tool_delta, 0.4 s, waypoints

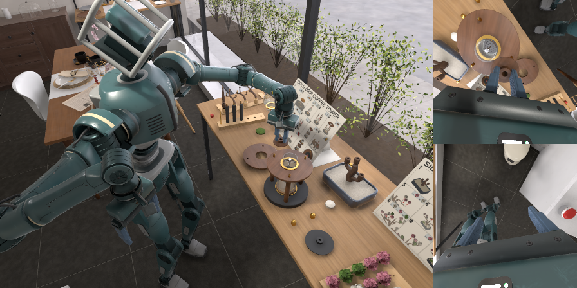R -234 622 418, 0 100 0, -51 0 -86, 97. L 214 768 894, 0 100 0, -83 0 56, 23. Base. Camera 1053, -4 66 75, 100 7 0

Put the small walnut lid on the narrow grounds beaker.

R500500500 L511489500500500501490 B500500500
